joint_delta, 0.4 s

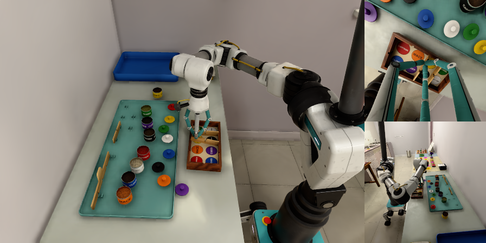R joints 95 58 -67 122 -86 105 -22, 445 -191 70, 0 0 -100, -6 -100 0, 2, tips 0 -9 199, 4 3 199, -8 4 200. Torso joints 169. Base. Camera 482 488 753, 2 -74 -67, -100 -3 0

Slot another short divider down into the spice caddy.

R501504502503519509504528t500493500i525513504m494504499 B500500500
